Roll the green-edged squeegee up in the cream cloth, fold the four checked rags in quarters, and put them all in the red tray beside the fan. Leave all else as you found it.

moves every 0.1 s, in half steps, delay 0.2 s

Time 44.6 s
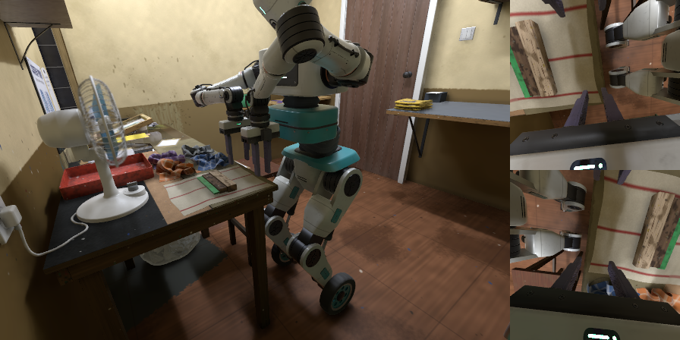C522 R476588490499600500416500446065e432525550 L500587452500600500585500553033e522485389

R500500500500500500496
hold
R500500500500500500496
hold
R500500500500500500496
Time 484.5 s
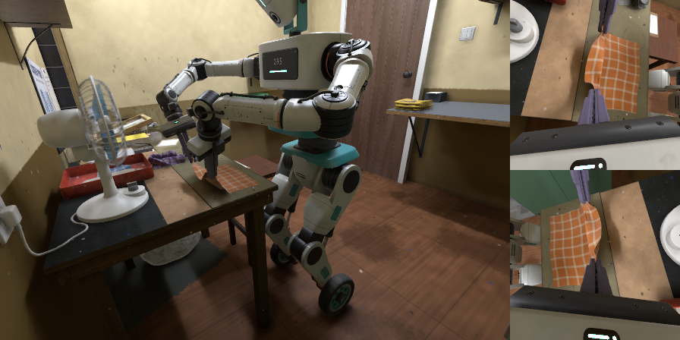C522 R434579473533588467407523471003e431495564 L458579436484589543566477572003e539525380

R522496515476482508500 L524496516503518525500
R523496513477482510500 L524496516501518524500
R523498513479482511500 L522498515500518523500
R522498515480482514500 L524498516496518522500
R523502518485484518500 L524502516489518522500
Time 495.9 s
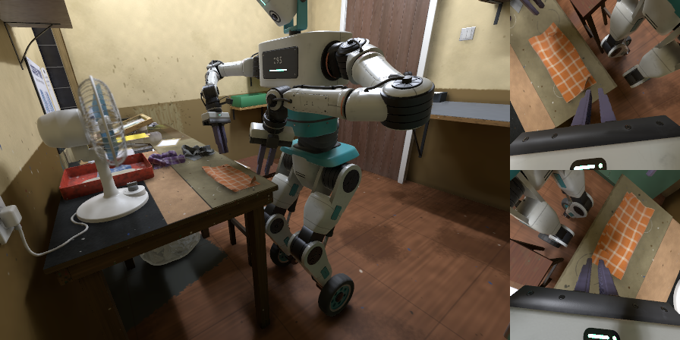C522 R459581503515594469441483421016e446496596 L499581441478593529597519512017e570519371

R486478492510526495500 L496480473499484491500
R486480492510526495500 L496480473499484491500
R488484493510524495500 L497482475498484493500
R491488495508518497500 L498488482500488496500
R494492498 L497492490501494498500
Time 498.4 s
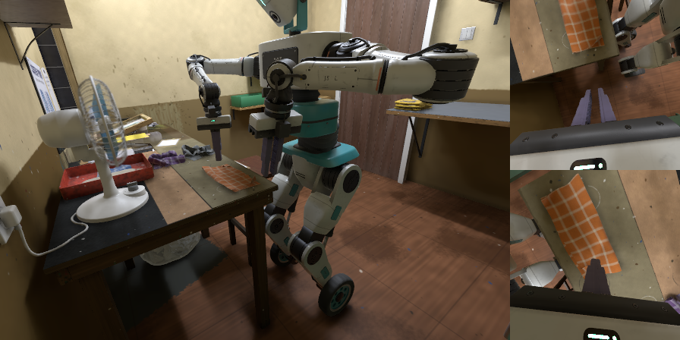C522 R456584484502600492400502504000e430492558 L504568409486597519589505545017e583508370

R501530487510522502500 L511494466499496497500
R501526496506514500500 L512492464499496497500
R502520505 L511492466499494497500
R502514507 L508494475
R500510504 L505496482498496499500
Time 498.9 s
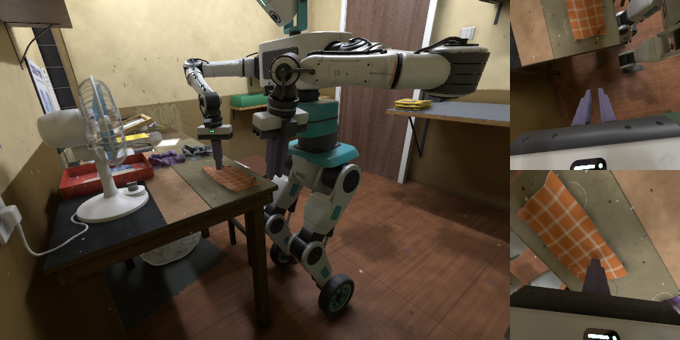C522 R456592482501600500402500522000e429496546 L507566399488598517587502549017e588506370

Re500494500 L502498490
R499502502
hold
hold
R502498505
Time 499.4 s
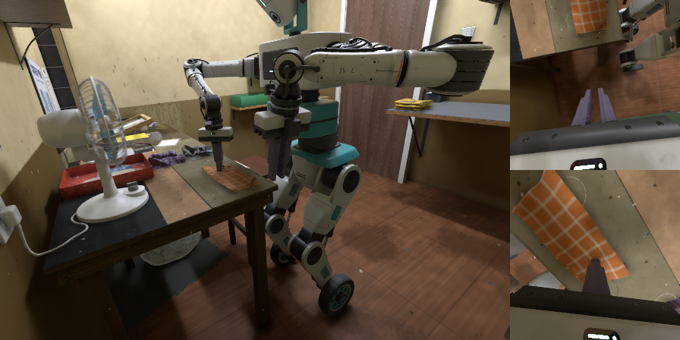C522 R456594483501600500402501522000e429496546 L508566396488598516586502552017e589505371

R504500512
R503500520
R505500526
R505500526
R505500526
R505500526
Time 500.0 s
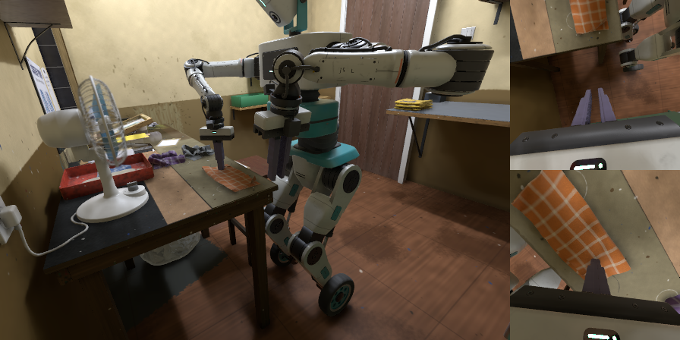C522 R457593487500600500402501522000e429496550 L508566396488598516586502552017e589505371

R506500528
R506500528
R505500526
R505500526
R505500526
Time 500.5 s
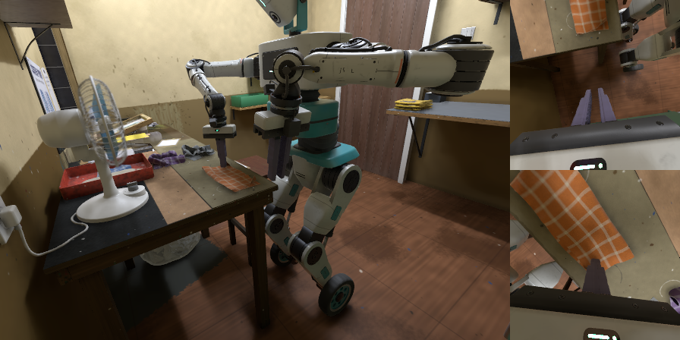C522 R459593494500600499402501522000e430496557 L508566396488598516586502552017e589505371

R505500526
R505500526
R504502527
R504502527
R505500521
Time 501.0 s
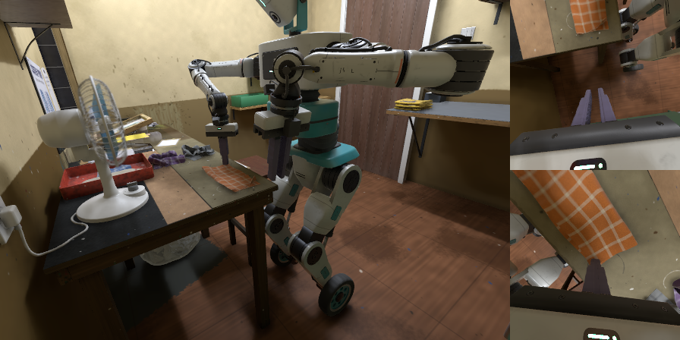C522 R460593501500600499402501522000e431496564 L508566396488598516586502552017e589505371

R503500514
hold
hold
hold
hold
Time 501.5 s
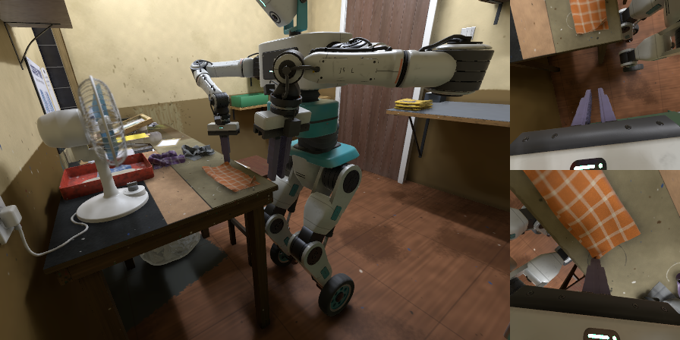C522 R461594506500600500402501522000e432496569 L508566396488598516586502552017e589505371

hold
hold
hold
R501492503500504500540
R500484504500508500540
R500478506500512500540
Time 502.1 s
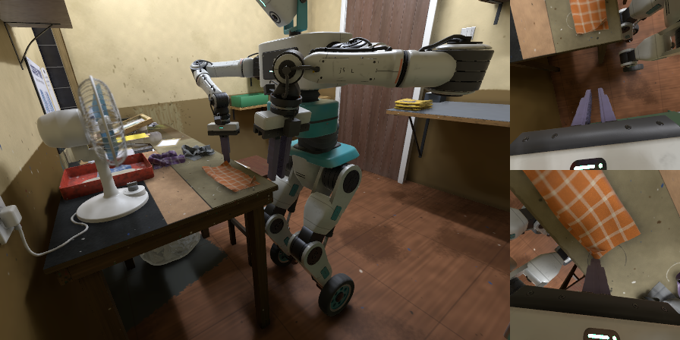C522 R461594506501600500402501522000e432496569 L508566396488598516586502552017e589505371

R501476503500516500540e503484503
R502474484500520500540
R504474463500524500522
R503476454500528500500
R503476454500528500500
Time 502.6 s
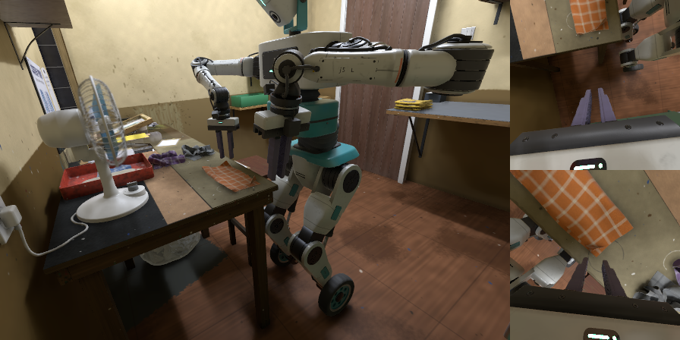C522 R462588505500600499406501534042e433493569 L508565396488598516586502552017e589505371

R503476454500528500500
R503476454500528500500
R504476452500528500500
R504478452500528500500
R507488449500526500500e499490448
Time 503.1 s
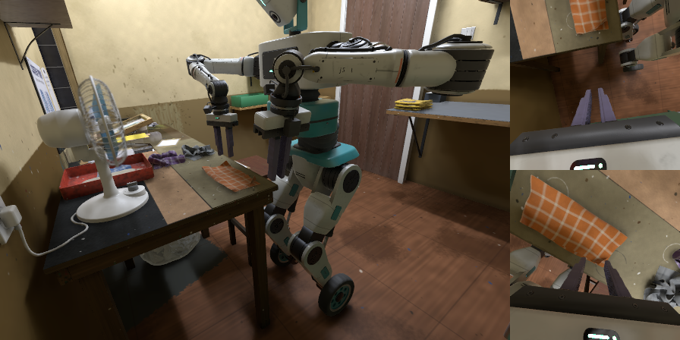C522 R462581493500600500419500558046e430491557 L508566396488598516586502552017e589505371

R511496444498526499500e501492442
R514502441498528499500
R515504444500526500500
R513504456500520500500
R510504469498514499500
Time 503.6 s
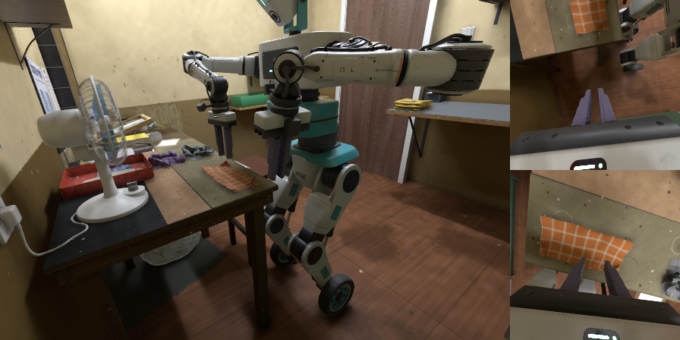C522 R464578478500600500437500578046e430489541 L508565396488598516586502552017e589505371

R504502484498508499500
hold
hold
hold
R499522497
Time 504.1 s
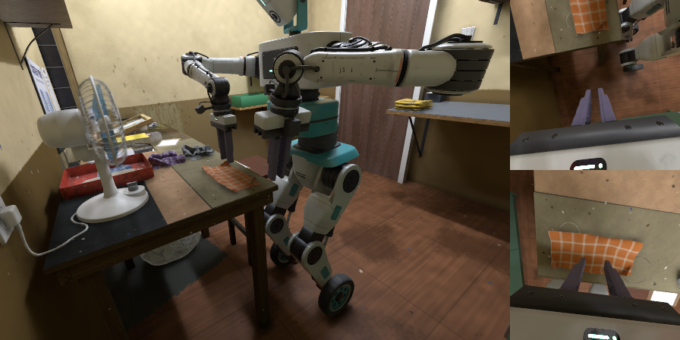C522 R466579471500600500447500585046e431490534 L508566396488598516586502551017e589505371

R500542496
R500550494
R500546494
R501538498
R500526500
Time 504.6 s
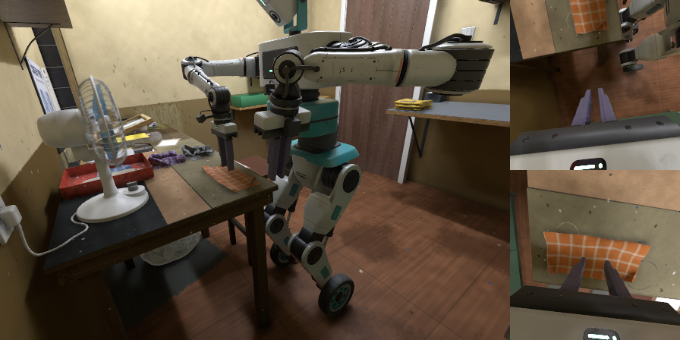C522 R466587469500600500446500584046e431495532 L508566396488598516586502552017e589505371

R501514498
hold
R500500500
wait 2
R498508499
R496514499e503504493
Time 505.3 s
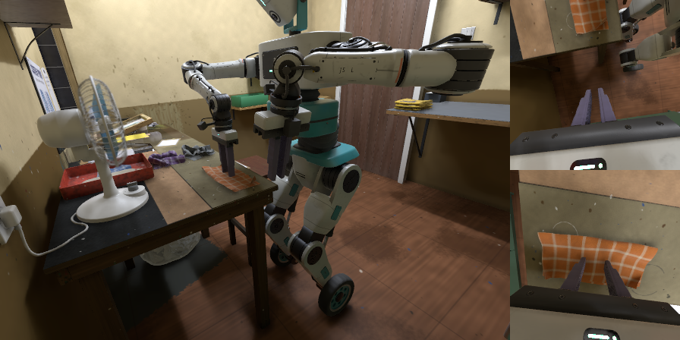C522 R466592469500600500446501584046e431499531 L508566396488598516586502552017e589505371

R498512499e501502496
Re501500496
hold
hold
R500498500
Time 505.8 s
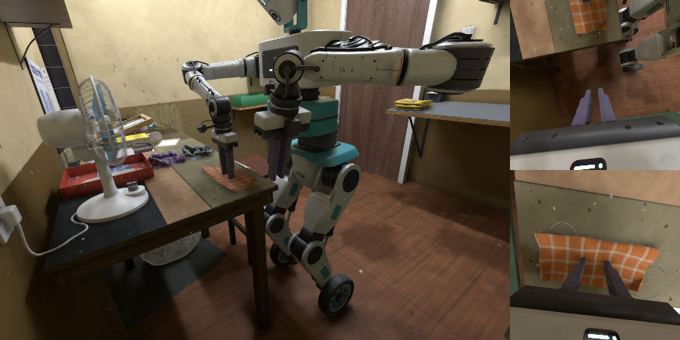C522 R466595469500600500446500584046e431499530 L508566396488598516586502552017e589504371

hold
R500500500
R500504500
R500506500
R500508500
R500508500
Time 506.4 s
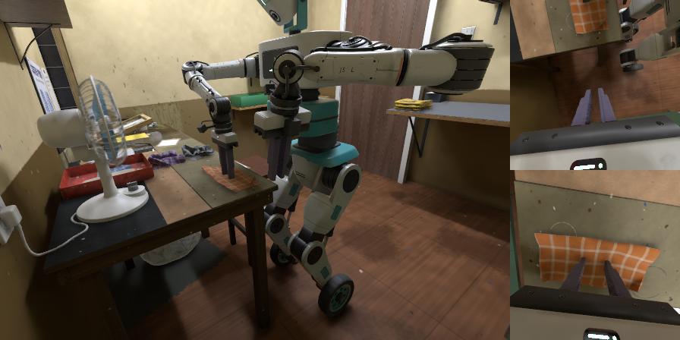C522 R466595469500600500446501584046e431499530 L508566396488598516586502552017e589504371

R500510500
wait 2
R500508500500500500495
hold
R500508500500500500495
R500506500
R500506500501500498495
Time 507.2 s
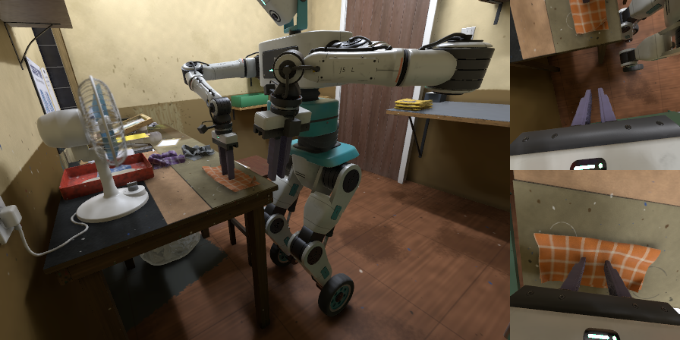C522 R466595469500600500446500584041e431500529 L508566396488598516586502552017e589504371

L500500500
R499506502500500500495
hold
R499506502500500500495
hold
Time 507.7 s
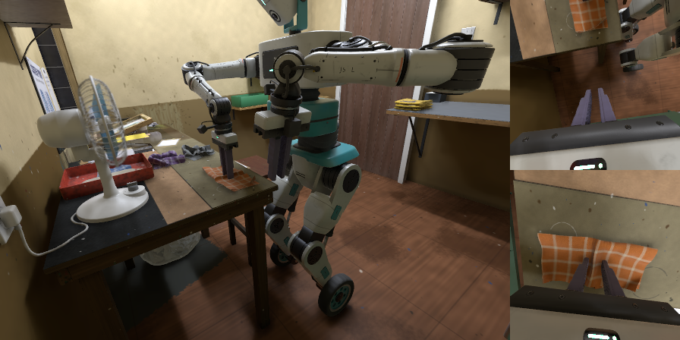C522 R466595469500600500446500584031e431500530 L508566396488598516586502552017e590504371

R500508500500500500495
hold
R499508502500500500495
R499506502
R501506503500500500495
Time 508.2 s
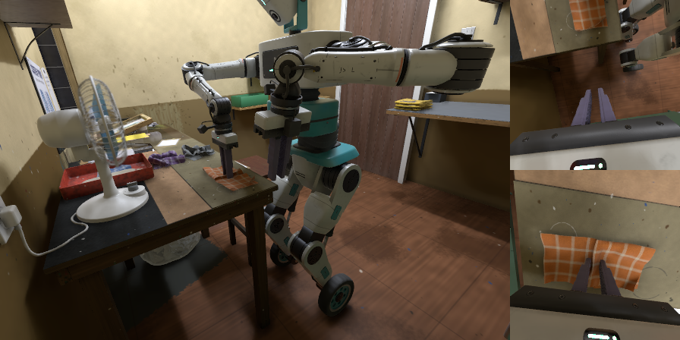C522 R466595469500600500446500584017e431500529 L508566396488598516586502552017e590504371

hold
R500508500501500498496
hold
R499506502500500500497
hold
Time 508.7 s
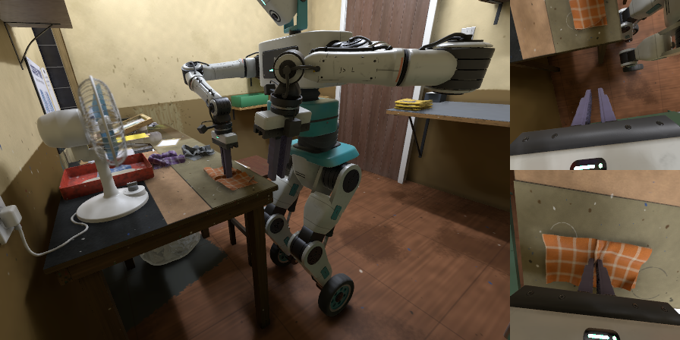C522 R466595469500600500446500584008e431500530 L508566396488598516586502552017e590504371

hold
hold
R499508502500500500497
hold
hold
R501506503503500499504
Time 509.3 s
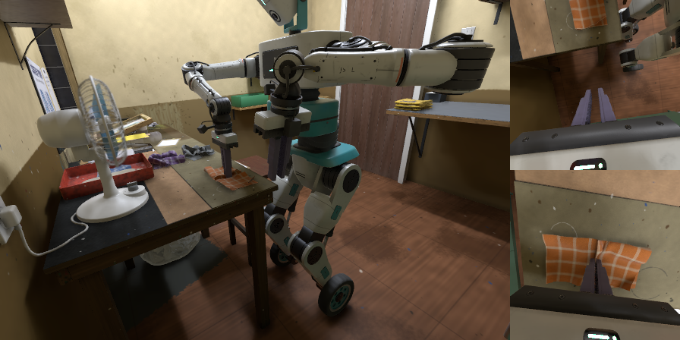C522 R466595469500600499446501584003e431500530 L508566396488598516586502552017e590504371

hold
R499508502500500500500
hold
hold
hold
